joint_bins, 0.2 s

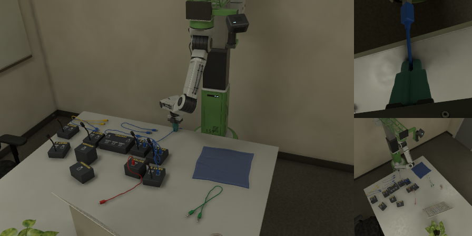R joints -2 45 140 106 -29 -71 -129, 321 -186 12, 0 0 -100, 14 99 0, 4. Torso joints 607. Base. Camera 2215 506 1314, -81 -29 -51, -32 95 -3

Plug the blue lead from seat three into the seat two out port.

128 128 128 128 128 128 128 0 128 128 128 128
